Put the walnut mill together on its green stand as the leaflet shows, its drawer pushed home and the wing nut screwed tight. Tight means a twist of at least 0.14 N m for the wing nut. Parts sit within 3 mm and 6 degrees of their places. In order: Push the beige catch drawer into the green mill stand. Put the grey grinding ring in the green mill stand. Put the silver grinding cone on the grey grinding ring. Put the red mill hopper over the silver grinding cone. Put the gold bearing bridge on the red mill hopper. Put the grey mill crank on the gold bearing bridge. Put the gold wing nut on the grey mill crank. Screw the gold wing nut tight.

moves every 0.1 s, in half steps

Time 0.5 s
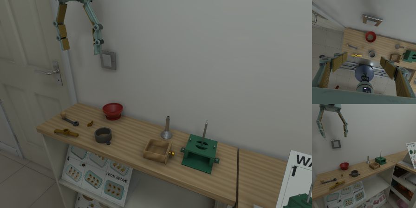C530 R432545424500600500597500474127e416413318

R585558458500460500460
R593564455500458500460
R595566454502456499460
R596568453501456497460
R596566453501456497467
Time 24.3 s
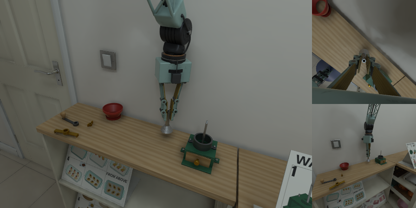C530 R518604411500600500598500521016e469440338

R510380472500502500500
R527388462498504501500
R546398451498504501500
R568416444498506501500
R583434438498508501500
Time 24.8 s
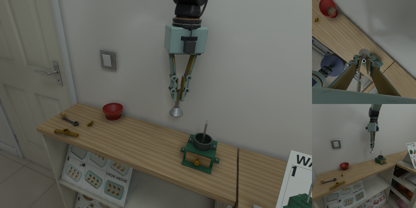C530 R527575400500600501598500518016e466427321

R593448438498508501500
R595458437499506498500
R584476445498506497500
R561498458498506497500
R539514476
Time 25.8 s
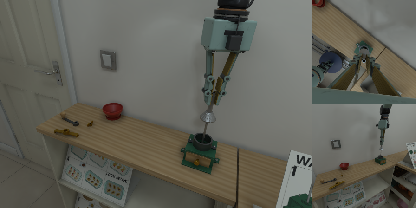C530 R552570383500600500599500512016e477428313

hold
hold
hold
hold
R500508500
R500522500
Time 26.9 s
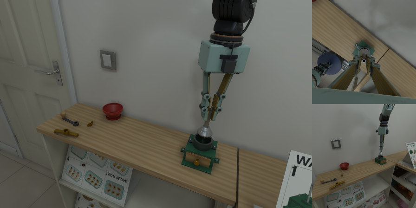C530 R552588383500600500599500512016e482433317

R500574500
R500558500
R500538500
R500520500
R500514500
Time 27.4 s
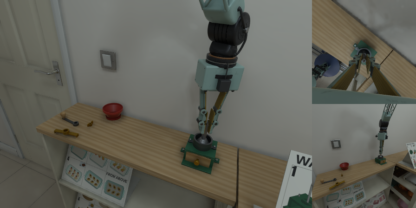C530 R552600383500600500599500512016e486439322

hold
R500500500
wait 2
R500500500500500500540
R500500500500500500540
R500498500500500500540
R500498500500500500540
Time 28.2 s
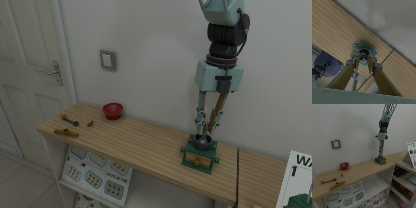C530 R552600383500600500599500512037e487439322

R500496500500500500540
R500494500500500500540
R500482500500500500540
R500466500500500500540
R497428499500500500537
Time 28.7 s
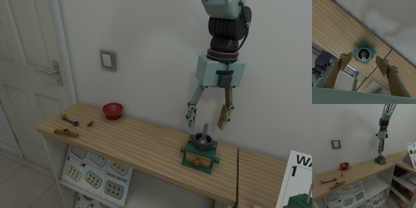C530 R552595383500600500599500512109e485437321

R492400503
R473400514501502502500
R452428528503504501500
R422468546503504501500
R399502555504504502500
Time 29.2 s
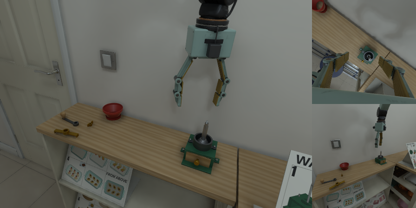C530 R539576391501600503600499509124e473427316

R394528561506506501500
R394538558506506501500
R394542561507506503500
R394546561509506503500
R394544558509506503500
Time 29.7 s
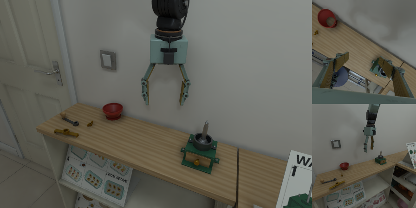C530 R510587407502600508600498503124e460426324

R394542558509504503500
R395544560507504503500
R394544558509506503500
R393544559509506503500
R394544558509504503500
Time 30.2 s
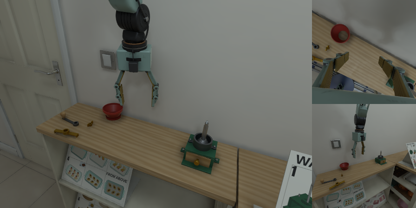C530 R482599423503599513600498497124e448429336

R394544561509504503500
R394544558509504503500
R395542560508504504500
R403544560508504504500
R426540558508504504500
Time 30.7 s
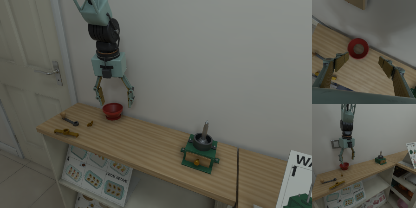C530 R457609438503598518600498493124e434436349

R450532551
R476520536
R490510521
R498504508504500502500
R499502506
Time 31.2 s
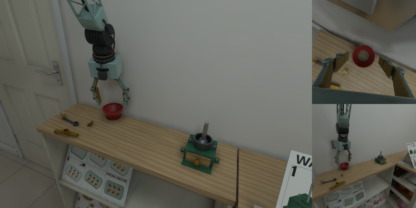C530 R450614446502598520600500492124e431441356

hold
hold
hold
R500510500
R498522501
R499530503
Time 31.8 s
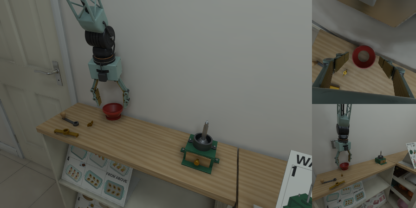C530 R450616447502598521600500492124e432442357

R498528501
R500520500
R500510500
R500504500
hold
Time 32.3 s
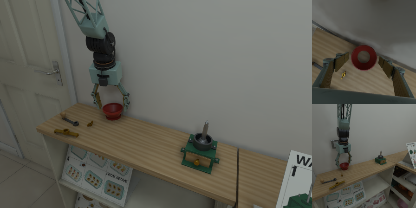C530 R450621447502598521600500492124e432445359

hold
hold
R500500500500500500466
hold
hold
hold
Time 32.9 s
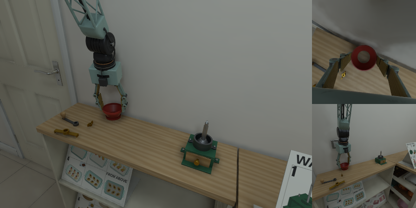C530 R450621447502598521600500492102e432445359

hold
hold
R501494497
R500480493
R505456479
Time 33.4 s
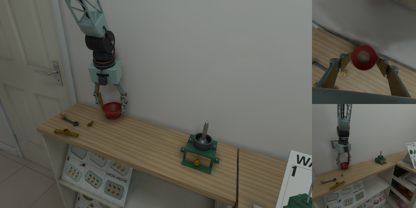C530 R450618446502598521600500492102e432443358

R517432461
R540424446
R567432439
R587446440
R598456442
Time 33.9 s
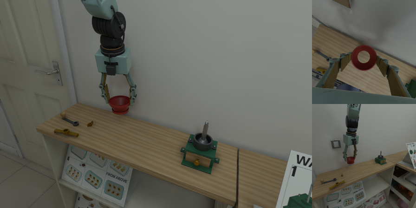C530 R465601431501598522600501492102e438430341

R604462443
R604466443
R604464443
R604462443
R604464443
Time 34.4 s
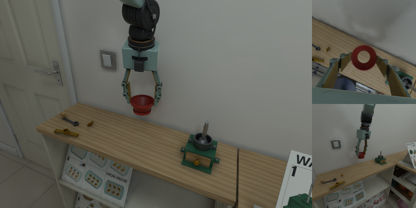C530 R493591415500598522600501492102e450424327

R602464444
R604464443
R604464443
R604464443
R604464443
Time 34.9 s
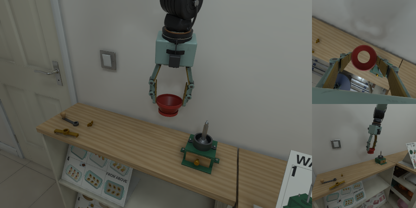C530 R520581400500598522600501492102e461421314

R604464443
R604464443
R601468445
R597476448
R580496457
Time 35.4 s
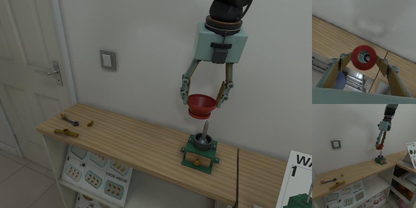C530 R547573385500598521600502492102e472422305

R553524471
R527556486
R509580496
R500584500
R498576501
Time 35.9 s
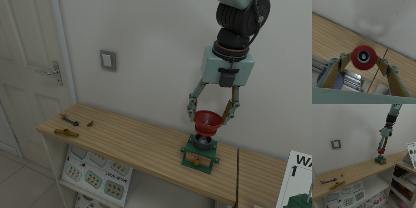C530 R552590382501598521600501492102e482428308

R500554500
R500530500
R499510498
R499504498
hold
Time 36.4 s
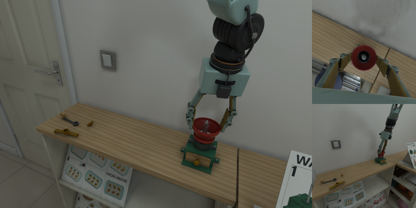C530 R552596382502598521600500492102e485431311

hold
hold
R498506501
R498512501502500499500
R500516500
R500516500
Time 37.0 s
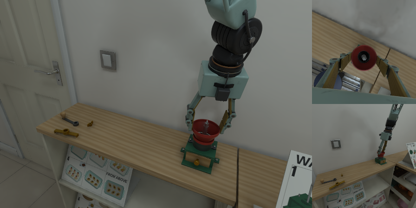C530 R551599382502598521600500492102e486432311

R500514500
R500510500
hold
hold
R500502500500500500519
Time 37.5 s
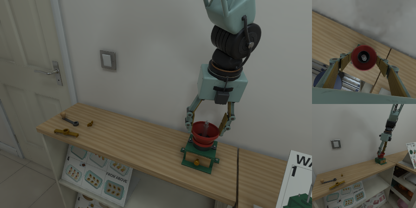C530 R551601382502598521600500492102e487433312

hold
hold
hold
hold
hold
R500496500
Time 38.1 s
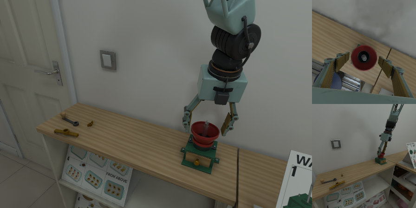C530 R551601382502598522600500492121e487433312

R500482500
R500462500
R494432502500498500500
R481414504499494498500
R450420508496486498500
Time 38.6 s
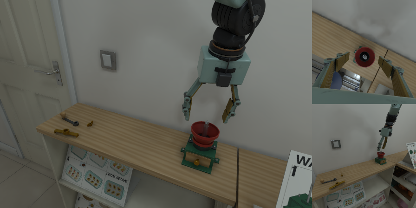C530 R548585383503598522600499495121e480427308

R421446513495480496500
R398482517495472496500
R383506517493468497500
R381522521493468497500
R383528520493468497500
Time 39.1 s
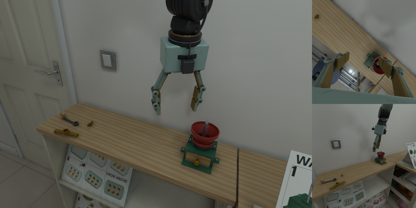C530 R520584388503598517597494522121e463419308

R382526518493466497500
R382528518494466499500
R380528520494468499500
R382528518493468500500
R383528520493466500500
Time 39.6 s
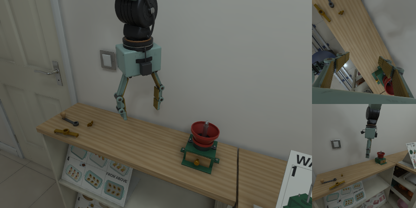C530 R488591393503599512586491551121e448417316

R383528520496466501500
R382528518496468501500
R383528517494468502500
R382530518495468503500
R383528520495466503500
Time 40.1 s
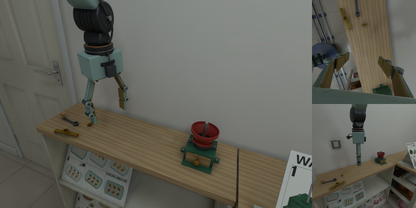C530 R456599399503600507566493575121e434419325

R383526520495466503500
R383528520495468503500
R382530518495468503500
R382530518495468503500
R383528520495468503500
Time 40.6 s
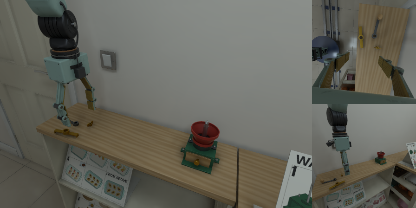C530 R424606404503600503540497592121e417423335

R390526517496470505500
R411528515496474505500
R436526510497482507500
R466522507499490506500
R488514504
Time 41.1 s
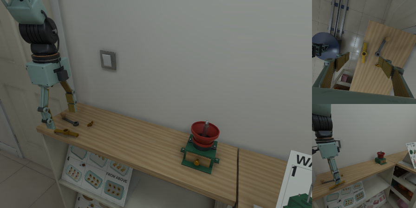C530 R406612407502600500523500597121e405428343

R497508502
hold
R500502500
hold
hold
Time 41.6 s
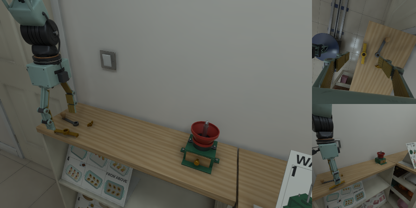C530 R406613407500600500523500597121e406429344

hold
R502510499500500500460
R503522498500498500460
R502530499500498500460
R500532500500500500460
R500534500500500500460
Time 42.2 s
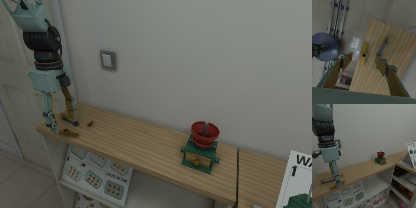C530 R406619407500600500522500597089e406432348

R500536500500500500461
R500534500
R500528500
R500520500
R500512500
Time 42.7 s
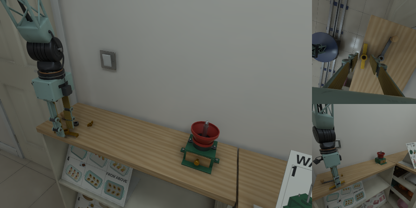C530 R406627407500600499522500597050e406437355

hold
R500502500
hold
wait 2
R500500500500500500464
hold
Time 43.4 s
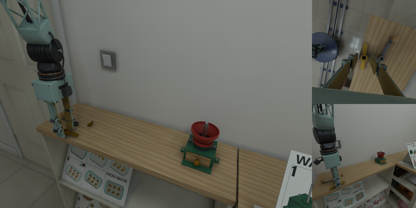C530 R406628407500600500522500597050e406437355

hold
hold
hold
hold
R503492501
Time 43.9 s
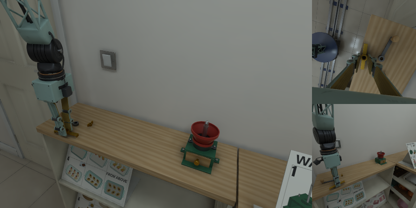C530 R406628407500600500522500597027e406437355

R509478499
R532462493
R565454489500502500500
R595454486500504500500
R610456483498504501500
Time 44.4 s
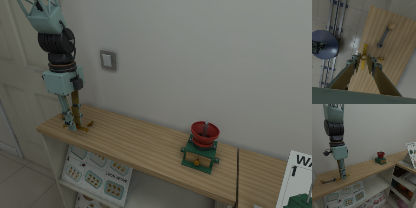C530 R422617404499600501524500597027e415431347

R614460482499504498500
R615460484
R612462483498504497500
R612460483498504497500
R614462482499504496500
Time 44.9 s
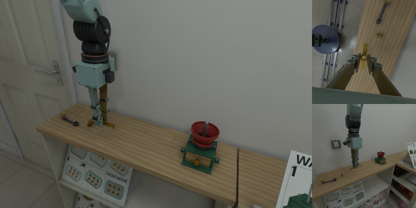C530 R453606399498600501527500596027e433425336

R616460481498504494500
R615460484
R612460483498504497500
R614462482
R616462481499504496500
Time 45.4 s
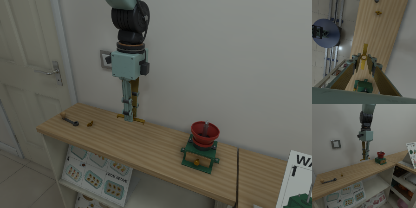C530 R484595394498600501530500595027e447422326

R614462482498504494500
R612460483
R614460485498504497500
R615460484498504497500
R614462482498504497500
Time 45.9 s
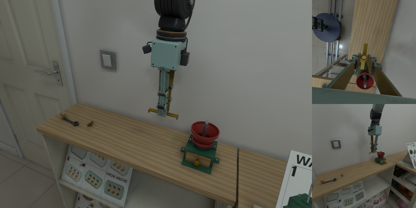C530 R515584389498600500533500594027e460423318

R612462483499504496500
R615464484
R615464484499502496500
R608478484499504496500
R595502486
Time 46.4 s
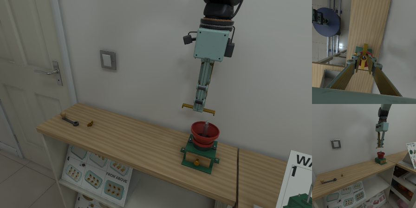C530 R545576384498600500536500593027e474427314

R569530491499502496500
R537548497
R512548499
R500532500
R498514501
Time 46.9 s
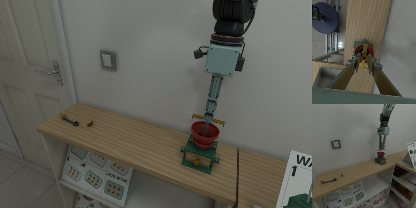C530 R552586383500600500537500593027e482433317

R498504501
hold
hold
hold
R500508500
R498518501
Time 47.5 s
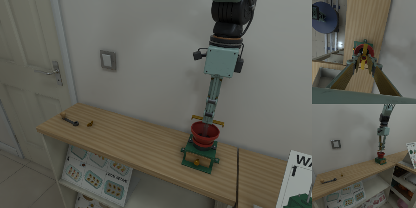C530 R552587383500600500537500593027e482433317

R499528503
R500530500
R500530500
R500528500
R500522500
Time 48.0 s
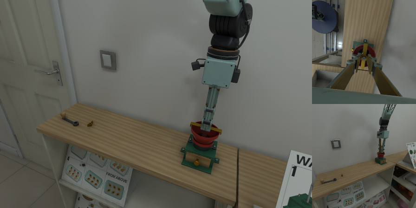C530 R552596383500600500537500593027e485436320

R500512500
R500504500
hold
hold
R500502500500500500522
hold
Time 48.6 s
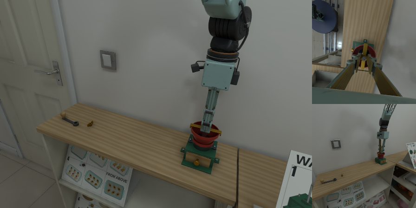C530 R552597383500600500537500593029e485437320

hold
hold
hold
hold
R500490500
R498472501
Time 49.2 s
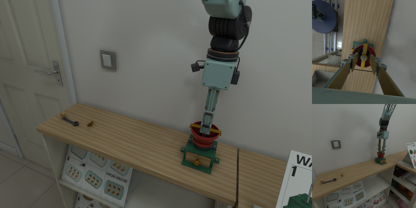C530 R552595383500600500537500593049e485437320

R482462505
R453464513500502500500
R423480522
R398500529498504501500
R386518535498504501500
